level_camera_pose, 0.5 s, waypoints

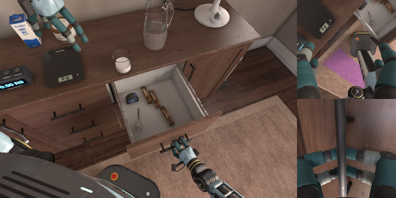R 140 789 201, -48 37 80, -14 -93 35, 0, tips 19 -9 108, 19 1 106, -19 3 107, -19 -6 109. L -239 335 380, 0 100 0, 91 0 -41, 112, tips 19 66 131, 19 -66 131, -19 -66 131, -19 66 131. Camera 1459, 2 88 47, 100 -3 0
R535697300452537580486407535000t500500500i500500500m500500500r500500500 L440584345500600500591500459112t500500500i500500500m500500500r500500500

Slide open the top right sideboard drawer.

R536697297451537579486407535000t500509493i500489491m500486489r500516486
